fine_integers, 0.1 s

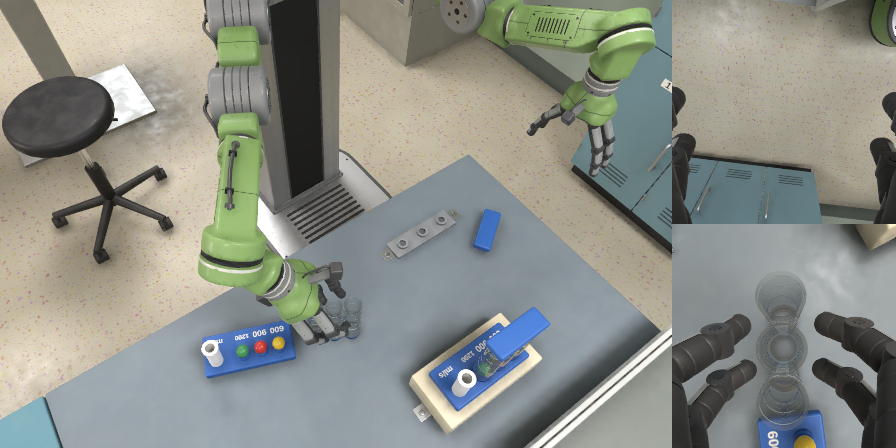R 584 -361 94, 24 44 -87, 87 -49 0, 42, tips 18 -29 147, 18 28 147, -18 28 147, -18 -29 147. L 574 239 97, 3 -2 -100, -100 -7 -3, 126, tips 18 74 147, 18 -74 147, -18 -74 147, -18 74 147. Camera 863 -557 867, -45 33 -83, 59 81 0
58364,-36125,9442,-24175,-14188,-6491,4166,1819,-2926,14687,1842,2839,14659,-1842,2846,14668,-1842,-2888,14688,57368,23934,9689,-22910,21449,-594,12610,1842,7401,14657,1842,-7408,14653,-1842,-7408,14653,-1842,7409,14653

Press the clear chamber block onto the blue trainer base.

58364,-36097,8792,-24268,-14196,-6514,2711,1819,-1913,14687,1842,1888,14659,-1842,1894,14668,-1842,-1882,14688,57354,23929,9694,-22914,21454,-599,12610,1842,7401,14657,1842,-7408,14653,-1842,-7408,14653,-1842,7409,14653
